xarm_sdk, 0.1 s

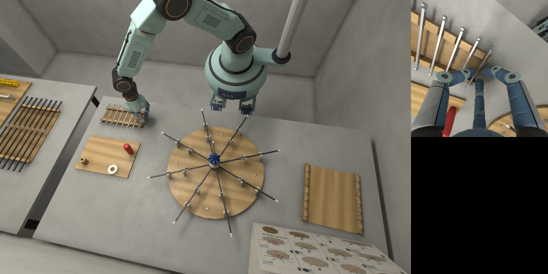R 274 -392 40, 0 0 -100, 1 100 0, 18, tips 0 -17 146, 15 8 146, -15 9 146. Base. Camera 793 63 929, -46 -14 -88, -20 98 -5
arm.set_servo_cartesian([274.2, -392.1, 40.3, 179.9, 0.1, 179.7])
arm.set_gripper_position(110)
arm.move_thumb(0.0, -17.5, 146.2)
arm.move_index(15.1, 8.1, 146.3)
arm.move_middle(-14.7, 8.5, 146.2)
base.move(0.0, 0.0, 0.0)

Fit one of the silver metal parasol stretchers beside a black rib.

arm.set_servo_cartesian([275.6, -392.1, 27.3, 180.0, 0.2, 179.7])
arm.set_gripper_position(111)
arm.move_thumb(0.0, -17.3, 146.1)
arm.move_index(15.4, 8.2, 146.4)
arm.move_middle(-14.9, 8.7, 146.3)
base.move(0.0, -0.1, 0.0)
